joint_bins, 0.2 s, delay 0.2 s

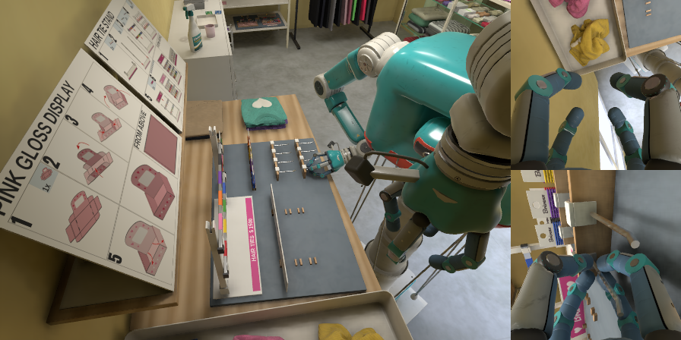R joints -14 51 -81 117 -68 -100 -12, 147 -354 43, 81 -46 -37, 12 75 -66, 10, tips 0 -13 121, 11 0 121, 0 11 120, -11 0 120. L joints 114 41 -75 62 -67 109 -40, 502 142 552, 0 0 -100, 0 -100 0, 42, tips 0 28 123, 28 0 123, 0 -28 123, -28 0 123. Torso joints 566. Base. Camera 750 185 861, -37 -58 -72, -82 57 -3

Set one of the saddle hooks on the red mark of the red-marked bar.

128 128 128 128 129 128 128 42 128 123 131 137 128 132 128 136 133 119 128 133 128 128 128 128 128 128 128 85 128 128 128 128 128 128 128 128 128 128 128 128 128 128 128 128
